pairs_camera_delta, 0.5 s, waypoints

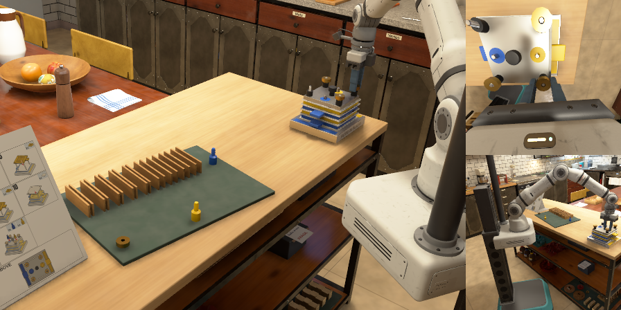R 389 -219 1778, -5 88 47, 55 -37 75, 29. Base. Camera 775, 5 -88 -48

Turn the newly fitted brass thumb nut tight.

position x=+0 y=+0 z=+0 rotation rx=-3.0 ry=+54.7 rz=+29.1 grip=-29 | base forward=+0 left=+0 turn_left=+0.0
